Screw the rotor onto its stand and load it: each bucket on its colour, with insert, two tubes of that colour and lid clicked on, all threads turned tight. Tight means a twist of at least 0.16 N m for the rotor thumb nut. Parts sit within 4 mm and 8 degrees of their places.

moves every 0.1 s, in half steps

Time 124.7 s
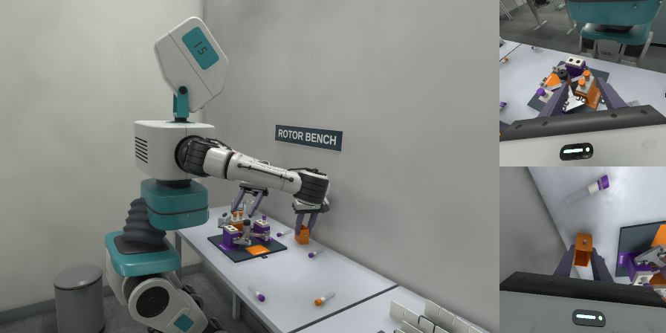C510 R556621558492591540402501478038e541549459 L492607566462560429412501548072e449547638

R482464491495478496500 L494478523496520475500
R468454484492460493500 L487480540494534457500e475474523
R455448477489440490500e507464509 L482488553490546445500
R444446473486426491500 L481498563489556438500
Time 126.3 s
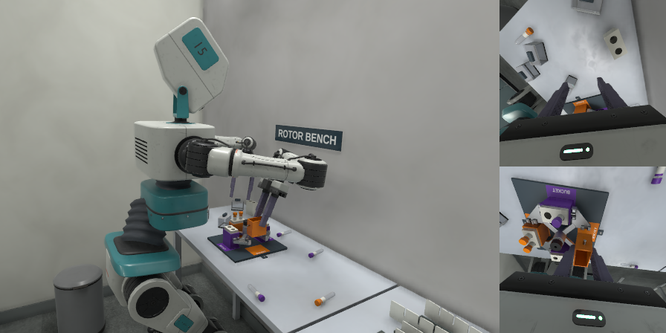C510 R509606535466591479552500415038e544543475 L490605619487596476598517513072e426540651

R501504498 L544502561513590471500e517492495
L542502560513590475500
L539504557514586480500
L536506552514578484500
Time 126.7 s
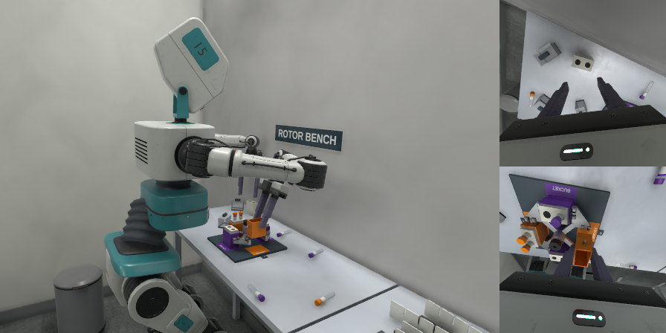C510 R509606534465591478553500415038e544543475 L500606632495599491586500449072e429539650

L529510543513562488500
L519514528509540493500
L510514514506522496500
L502508505503510497500
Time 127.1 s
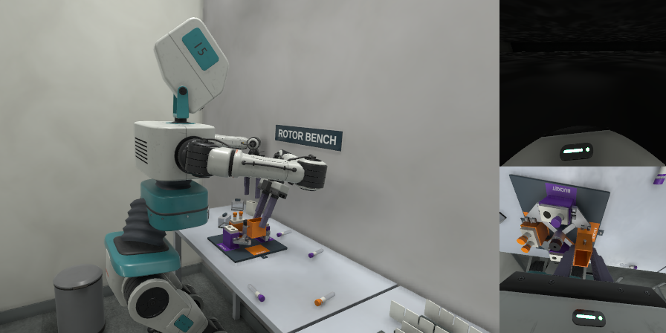C510 R509606534465591478553500415038e544543475 L504608639499600499565500424072e430539649

L500504500
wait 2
L500500500
hold
L500502500
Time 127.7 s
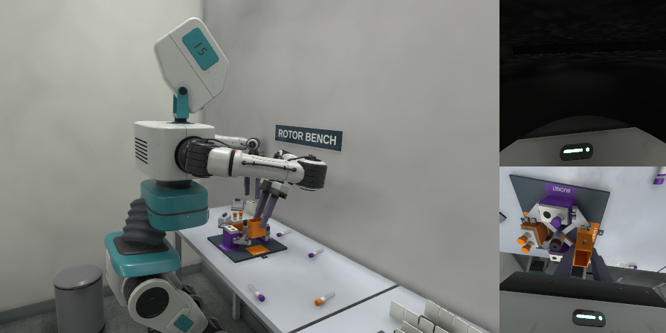C510 R509606534465591478553500415038e544543475 L504609639500600500563500422072e430539649

R500502500 L500506500
R500510500 L500514500
R500522500 L500526500
R500532500 L502532501
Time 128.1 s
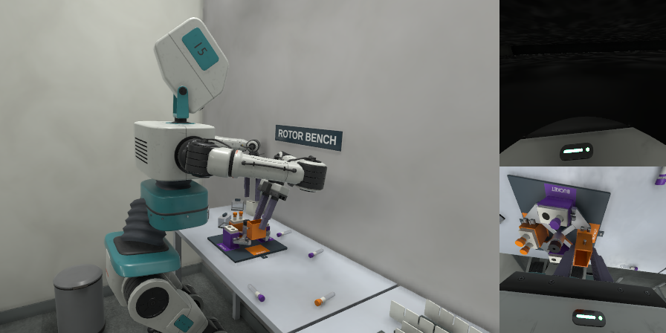C510 R509609534465591478553500415038e543544475 L504612639500600500563500422072e430541649

R500542500 L502530501
R500542500 L500522500
R502536501 L500512500
R502526501
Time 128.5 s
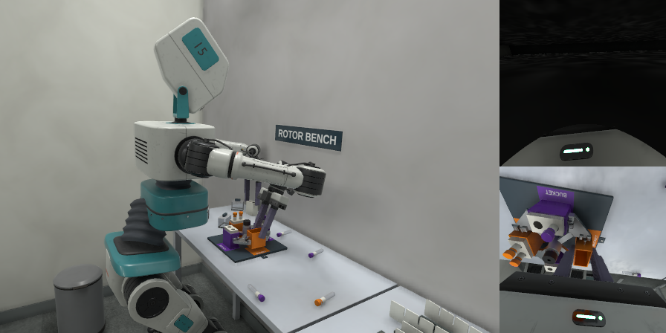C510 R509618534465591478553500415038e543549475 L505617639500600500563500422072e430543649

R500518500
R498510499 L500500500
R499506502
hold
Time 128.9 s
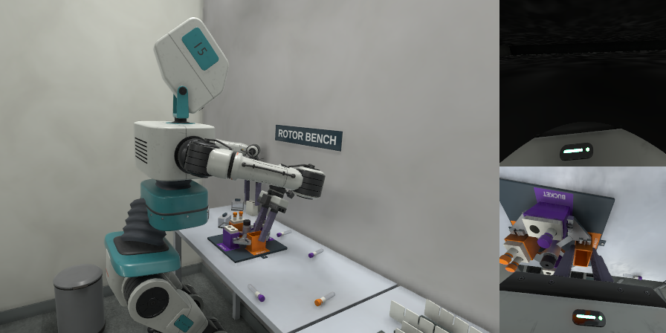C510 R509620535465591478553500415038e543550475 L505617639500600500563500422072e430543649

hold
R500506500500500500517 L500500500500498500479
hold
hold
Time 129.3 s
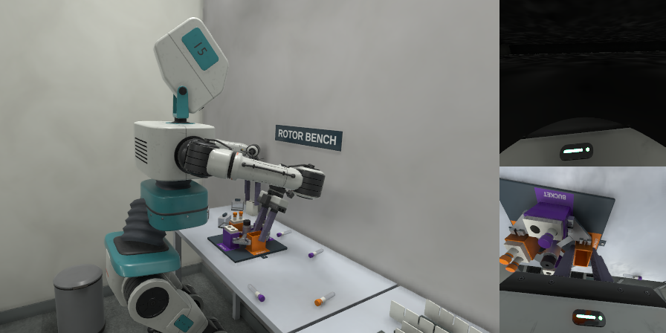C510 R509620535465591478553500415038e543550476 L504617639500600500563500423055e430543649

hold
hold
hold
L500500500500500500494
R500496500 L500498500
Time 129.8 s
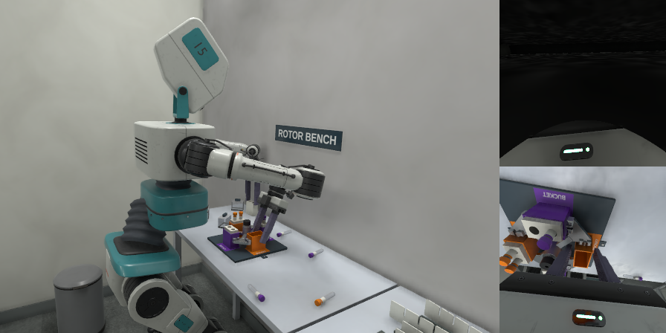C510 R509621535465591478553500415055e542550476 L504617639500600500563500423055e430543649

R500488500 L500492500
R501470498 L501478498
R501454496501502498500 L500464494500498500500
R504442489500512494500 L501448479499492502500
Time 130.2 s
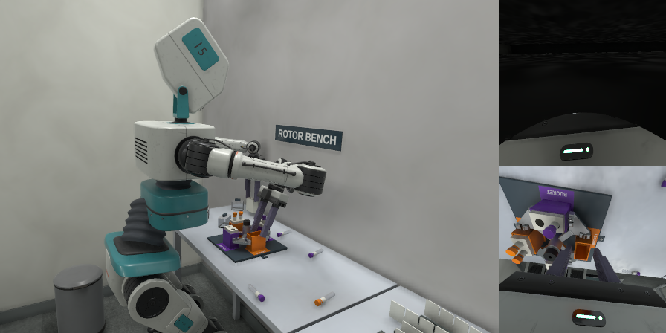C510 R509613534466592479552499414055e543547475 L504611638500600500565500424055e430541649

R513440477498524489500 L502442460499484502500
R522460457496542482500 L502446430500474500500
R530484443495558475500e493472410 L502456407500466500500
R537500430496570471500e482476393 L505464395500460500500
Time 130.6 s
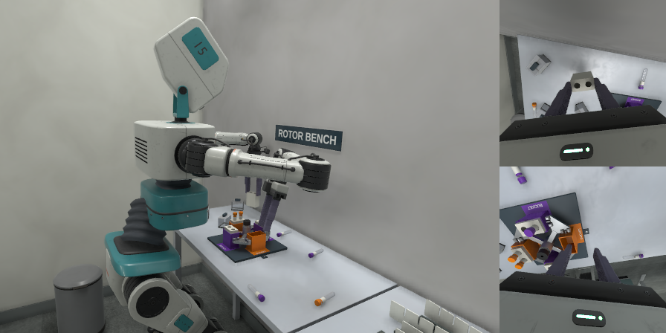C510 R514606526474595486524492403055e543541461 L505601624500600500577500436055e434537648

R539512423498578471500e470484386 L506470387500454500500
R540516421502584473500e455490374 L505472384498454499500
R543516420505584474500e441490378 L505470384498454499500
R543516420508584477500 L505470384497454501500
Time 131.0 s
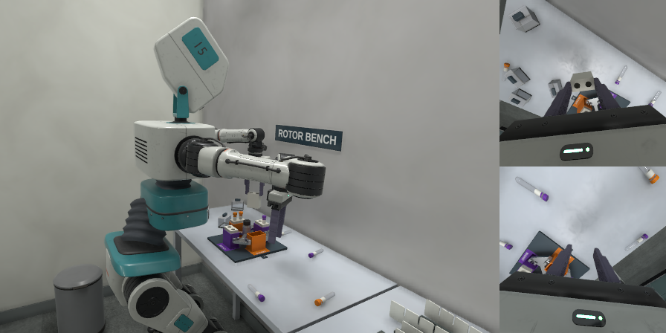C510 R524609506492600501453497412055e533537434 L506594595500600500596500471055e445534642

R543516420511584481500 L505472384497454501500
R541514419517584483500 L505472384500452500500
R541512419521584484500 L503470384500452500500e563472440
R543512420523584489500 L505470384498454499500
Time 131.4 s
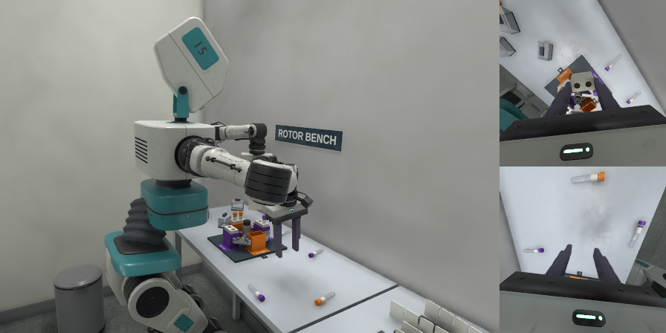C510 R533612488510598515410515459055e509535409 L507587569500600501600500506055e459529630

R543514420526584493500 L505472384498454499500
R541514419530582494500e373478451 L506472387498454499500
R541510419534580495500e377486465 L505476389500456500500
R542510422539578498500e388494480 L503492401500460500500
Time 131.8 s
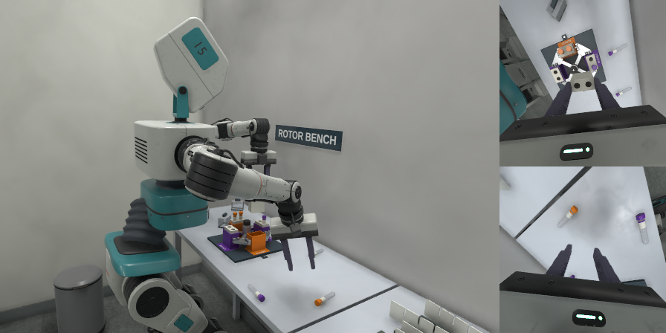C510 R543615470527593527405520525055e482530398 L508582544499600501592500539055e471524612

R542512422540576500500e402496487 L503510418499466497500
R537514428540568502500e429504497 L503538446499478497500
R531514439535556502500e445512499 L501560468498488499500
R523516455525540503500e470510500 L503558486498494499500
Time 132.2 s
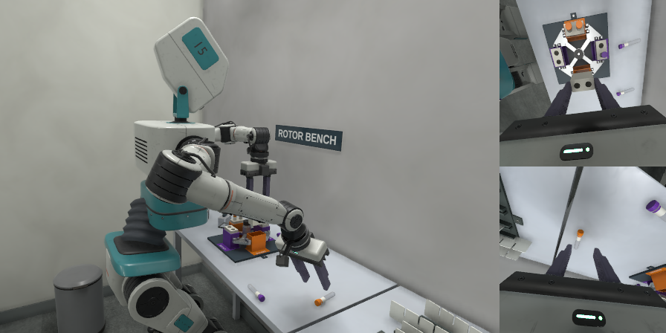C510 R550618455541584536429504570055e464531396 L508591534500600500585500553055e476526602

R514516473515524501500e489506500 L500546496
R507512488506510500500e496508500 L500528500
R501506498502502501500e498504499 L499512502
R500502500
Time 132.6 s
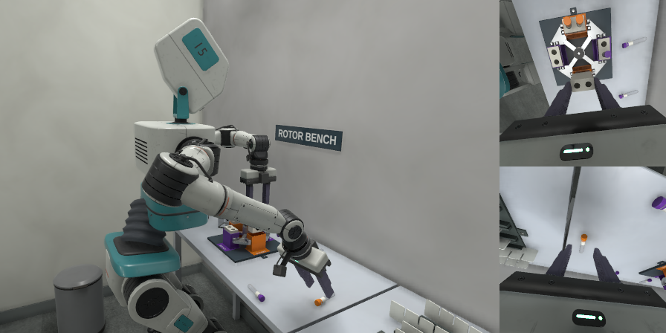C510 R552620453543582537434500575055e463532396 L508596534500600500585500553055e476530602

R500500500500500500500
hold
hold
R500500500500500500471 L500500500
L502504501
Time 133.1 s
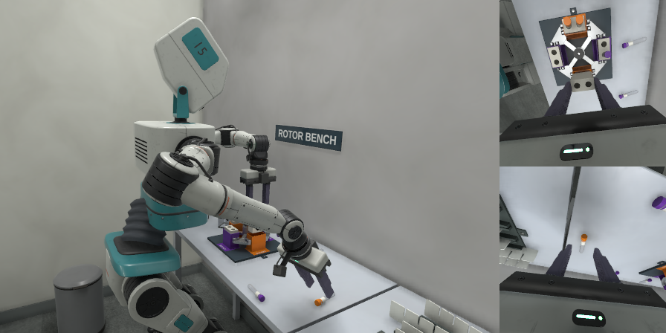C510 R552620453543582537434500575055e463532396 L508597534500600500585500553055e476530602

R500504500 L502510501
R501510503 L500516500
R501522503 L500524500
R502532501 L500530500
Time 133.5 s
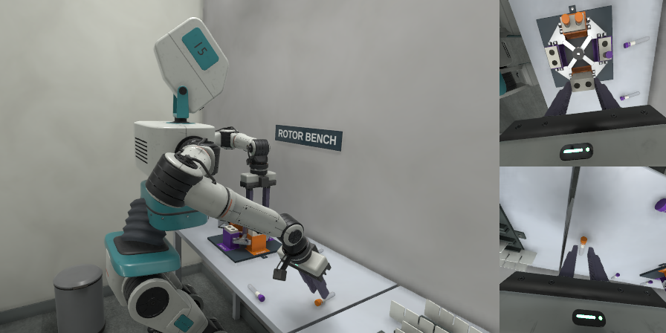C510 R552624453543582537434500575026e465532396 L508601534500600500585500553055e476532602

R500536500 L500538500
R500530500 L501544498500498500500
R500518500 L500544500
R500510500 L500538500500500500500
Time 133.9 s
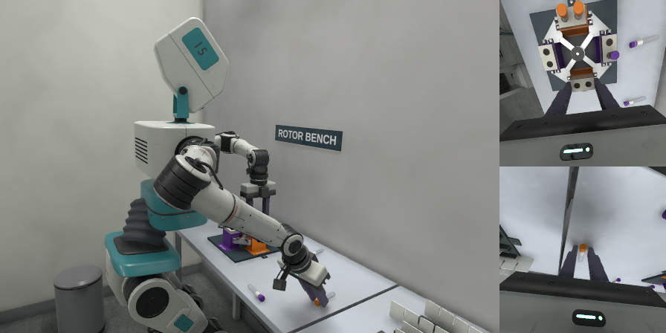C510 R552630453543582537434500575026e468533396 L508611534500600500584500554055e477537602

L500528500
L500516500
L500508500
L500504500
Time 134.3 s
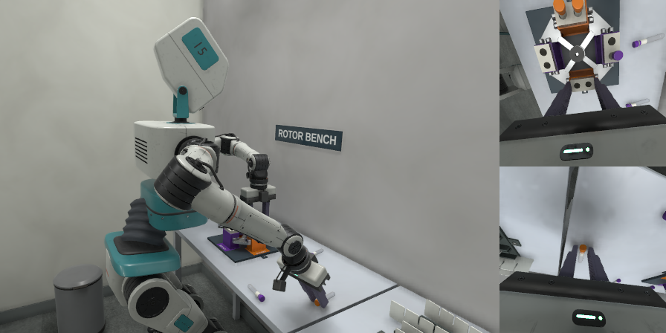C510 R552630453543582537434500575026e469533396 L508614533500600500585500553055e477539601

hold
hold
R500500500500500500487 L499506502500500500517
hold
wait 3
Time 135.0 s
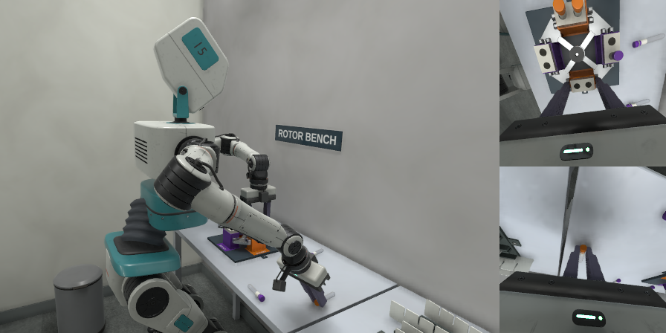C510 R552630453543582537434500575016e469533396 L508614534500600500585500553072e477539601

hold
hold
R500500500500500500496
R500498500 L500496500
R500496500 L500494500
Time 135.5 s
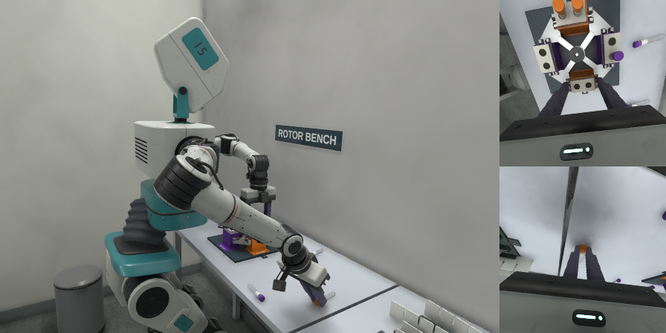C510 R552630453543582537434500575015e468533396 L508614534500600500585500553072e476539601

R499488502497500501500 L496486505
R496476505 L491476514500502500500
R489466517495500509500 L481468529500504500500
R480460537491500518500e516498502 L467464550500508500500
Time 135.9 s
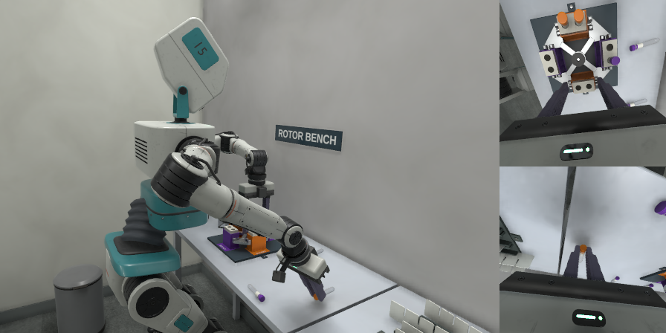C510 R551625455541584535434500575015e467532396 L506609537500600500585500552072e475536605

R467458560483502528500e546500502 L453464568500510500500
R454460577478502537500e593504509 L444470582500512500500e477490545
R446462589473504543500e636512525 L439474588499514502500e440482587
R444462594470504546500e669514550 L437476594497514501500e425480592
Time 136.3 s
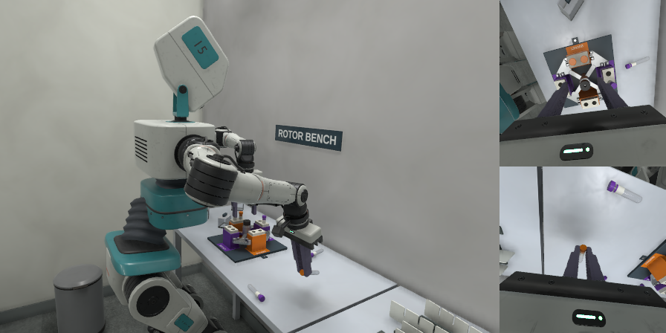C510 R541616471517596521437495577015e486533399 L494602554501600500590499544072e465532623

R439460595468504546500 L437476594499514502500
R439458595468504546500 L438476592501514503500
R442456594468504546500 L436482592501514503500
R439454595466504545500e634498650 L436492592501514503500
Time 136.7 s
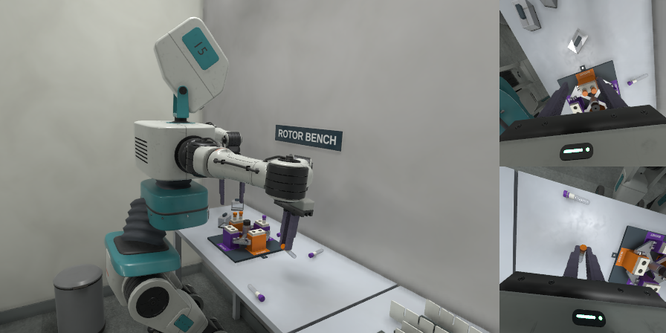C510 R528606492483598496441493581015e524535421 L480597575501600500594500534072e445530642

R439452597466502545500e607492659 L438504592502514501500
R442450598467502543500 L438514592502514501500
R443452596467502543500 L436520592501514503500
R441452595467502543500e533500657 L438524592501514503500
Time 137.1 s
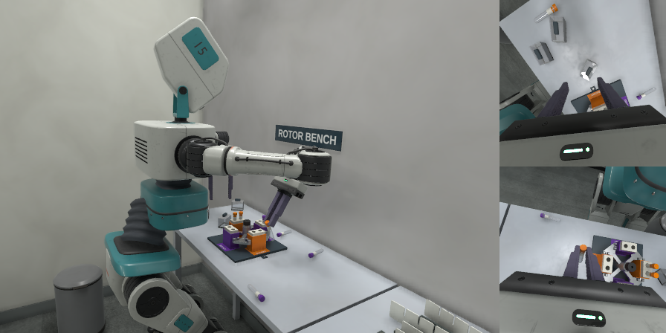C510 R516595514451583472445496583015e542535458 L467599595501600500597499523072e418532653

R448462587469502538500e515494644 L439526590501514503500
R458476574474502531500e502492622 L437524590500514500500
R469496555481502523500e494500590 L441524585500512500500
R484512532491502512500e492510550 L448526577502510501500
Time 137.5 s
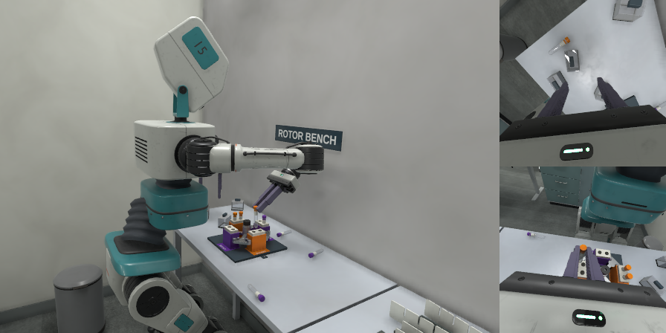C510 R506589530433561458446500584015e543534485 L453605615501600499599499513072e387535653

R493516514496502505500 L461526560502510501500
R499512504 L473522537
L486516520502502501500
L495510507
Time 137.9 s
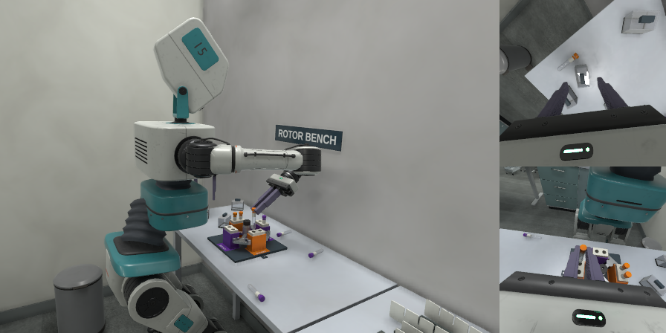C510 R505592532431559457447500585015e543536488 L447610624501600500600499509072e376536649

L499504502
hold
hold
R500502500 L500500500500500500460
R500504500502500501500 L500502500500500500460
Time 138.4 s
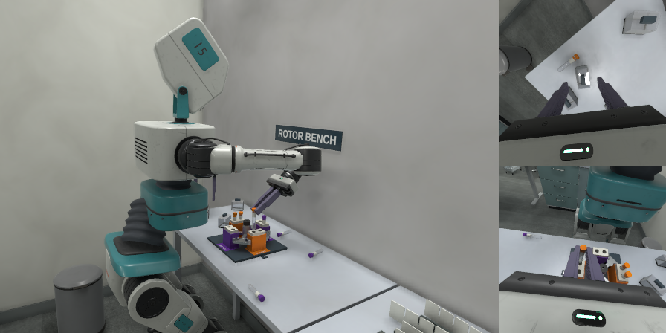C510 R505592532431559457447500585015e543536488 L447611624500600500600500509072e376536649

R500510500 L500504500500500500460
R502516501502500501500 L502508501
R502522501 L502522501
R500526500 L500534500500500500471
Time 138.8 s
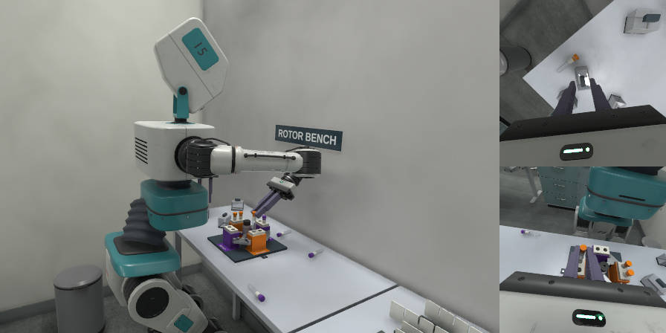C510 R506596532431559458447499585015e543538488 L447614624500600500600500509032e376536649

R498534499 L500534500
R500540500 L500530500
R500540500 L500520500
R500536500 L500508500
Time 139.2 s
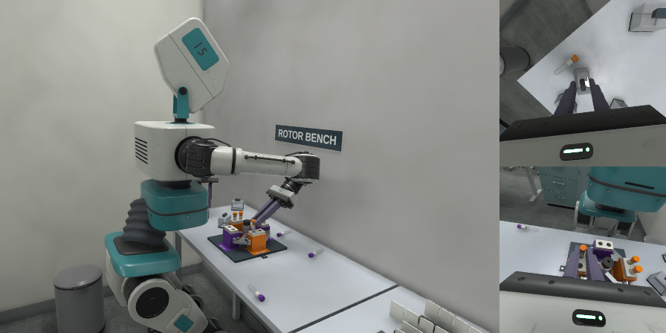C510 R505605532431559458447499585015e542542489 L447620625500600500600500509031e377538650

R500526500
R500516500
R500508500 L500500500
R500506500
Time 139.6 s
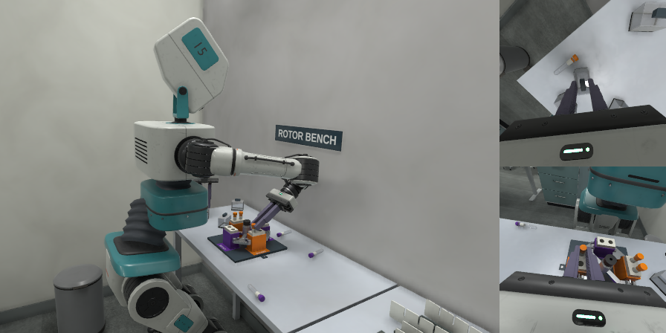C510 R505607532431559458447499585015e542544490 L447620625500600500600500509028e377538650

hold
hold
R500506500503500499510 L500500500499500502479
hold
hold
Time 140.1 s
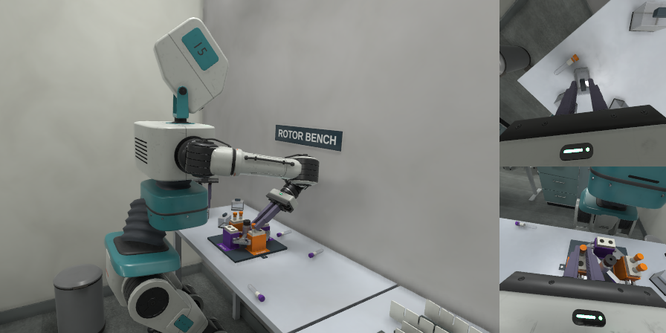C510 R505607532431558458447498585015e542544490 L447620625500600500600500509028e377538650

hold
hold
R500500500500500500500
hold
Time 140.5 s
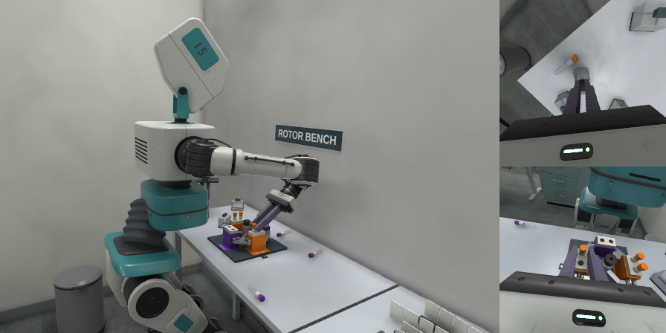C510 R505608532431559458447498585025e542544490 L447620625500600500600500509011e377538650

hold
R500498500
R502496501 L500496500
R504486506504500495500 L501486498
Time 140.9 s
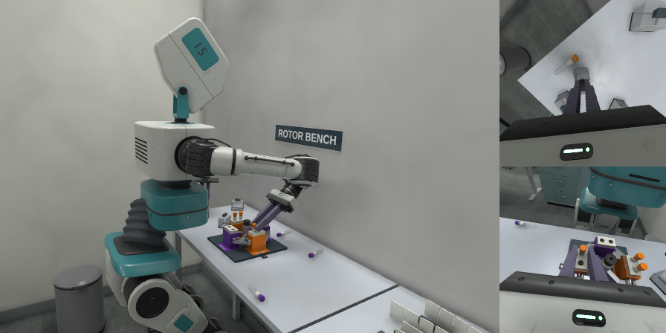C510 R506607532431559458447498585025e542544490 L447619625500600500600500509011e377538650

R510472514509498488500 L501472498
R519456528516498480500 L505458491500504500500
R529442543523498472500 L514446480500512500500
R538434553528496464500 L528444464498522499500e544486514
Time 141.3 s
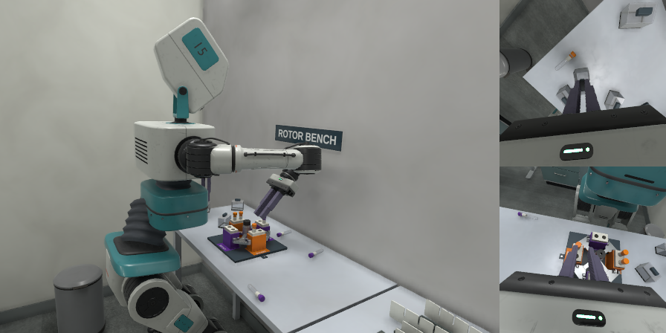C510 R511597540444576467445496583025e543535488 L449609621500600500600500502011e379536650

R544434561531496458500 L542450443496530499500e571482522
R544454565533494457500 L553456426494538500500
R546484566533494457500 L561462416494544500500
R548518567531494456500 L564466413492548497500
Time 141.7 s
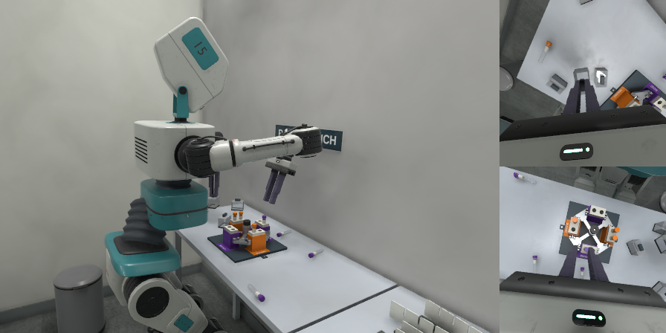C510 R521589554475596487440495580025e542522488 L461600604499600496596499472011e399533654

R550552566530494454500 L565468411493548495500
R547574562529494455500 L564468413493548495500e612482486
R540586558527494461500e500516511 L565466411493546495500
R532590546522496470500e500524517 L565466411491546495500
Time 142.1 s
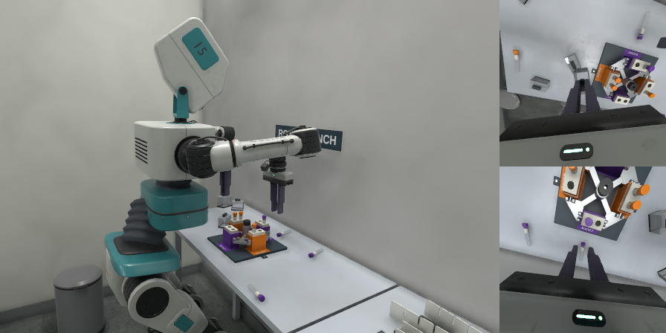C510 R531605567506600506435499576025e541522490 L476592585500600491579495439011e426529651

R521588529514498480500 L564468413491546495500
R512576515509498488500 L559478422494542493500
R504558506 L548492433496536494500
R502538501 L534510453495526496500
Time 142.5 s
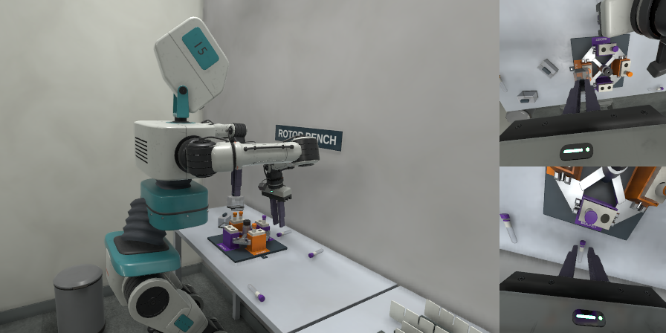C510 R533620571513598512434500575025e541529494 L487589568500599487557490418011e446528641

R501520498 L521528473497514497500
L509534488499506497500
L502530494
R500500500 L501522498
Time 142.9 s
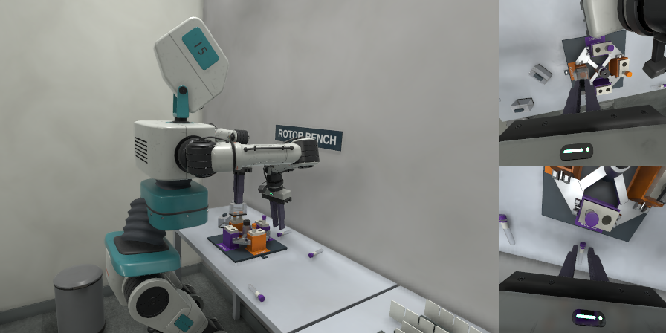C510 R533622570514598512434500575025e541531494 L489595566500599486553488416011e449532639

L500512500
L499504502
hold
L500500500
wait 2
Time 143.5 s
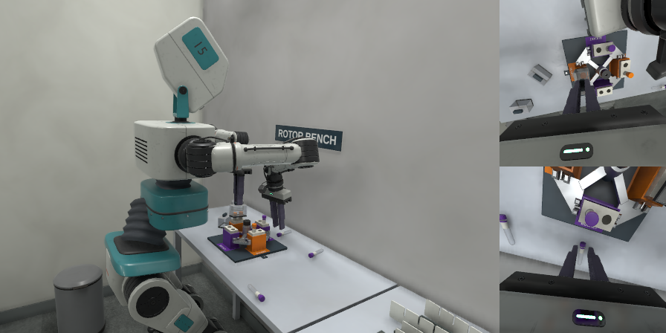C510 R533622571514598512434500576025e541531494 L489597566500599486553488416011e449533639

hold
R500504500 L500504500
R502510501 L500508500498502499500
R502524501501502498500 L500510500
R502534501 L499510502500500500500
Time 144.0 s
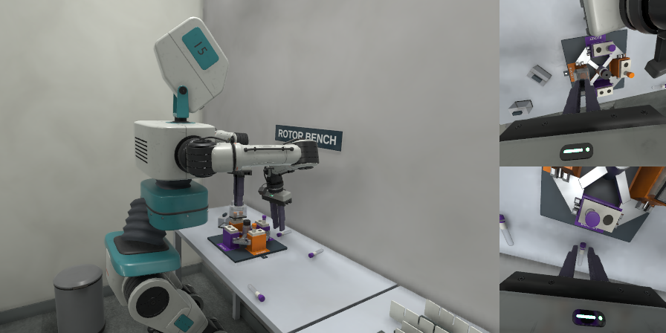C510 R533623571514598512435500576025e541532494 L489598566501599485552487416011e449534639

R500534500 L500508500
R499530502
R499520502 L499500497
R500510500 L500500496
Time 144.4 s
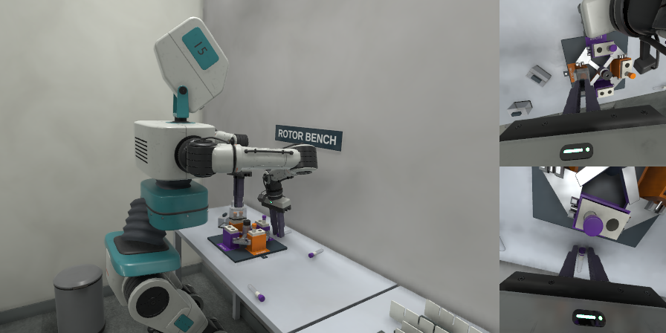C510 R533631571514598512435500576025e541536495 L489599566500599486553488416011e449534639

L498500493504500500500
L498502493506500500500
L500504494511500500500
L500506494513500500500
